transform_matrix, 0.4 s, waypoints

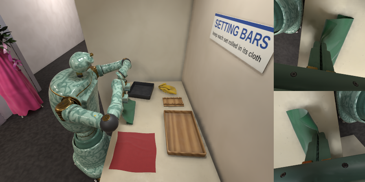R 391 -75 110, -1 1 -100, -100 5 1, 2. L 393 69 112, -2 -1 -100, 100 -3 -2, 2. Base. Camera 577 -816 786, -7 82 -57, 100 5 -5
right matrix: -0.046 -0.999 -0.009 0.391 -0.999 0.046 0.007 -0.075 -0.006 0.010 -1.000 0.110; gripper: 0.002
left matrix: 0.028 0.999 -0.015 0.393 1.000 -0.028 -0.005 0.069 -0.006 -0.015 -1.000 0.112; gripper: 0.002
base: 0.000 0.000 0.000

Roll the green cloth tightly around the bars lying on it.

right matrix: -0.046 -0.999 -0.011 0.367 -0.999 0.046 0.002 -0.074 -0.002 0.011 -1.000 0.079; gripper: 0.003
left matrix: 0.029 0.999 -0.018 0.368 1.000 -0.029 -0.006 0.069 -0.006 -0.018 -1.000 0.080; gripper: 0.003
